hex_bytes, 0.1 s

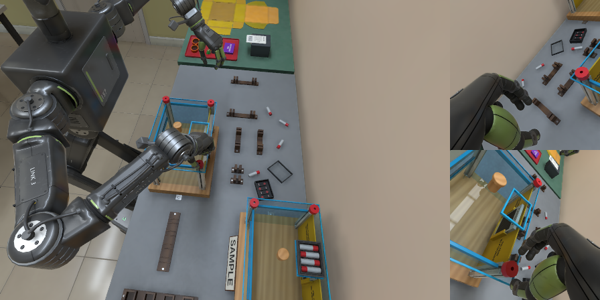R -64 652 396, 16 98 -8, 23 5 97, 38, tips 15 20 124, 24 73 126, 6 73 125, -10 40 66, -21 39 59. L -38 604 805, 3 100 -4, -89 5 45, 38, tips 15 -20 125, 24 -73 125, 7 -73 125, -10 -40 66, -21 -39 60. Base. Camera 892, 2 83 55, 100 -3 0

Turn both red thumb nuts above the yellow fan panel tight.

8008008007DA81071E9A48008008008008008008008008008008008008008008008707D88217F67FB71E9B7800800800800800800800800800800800800800800800800800800
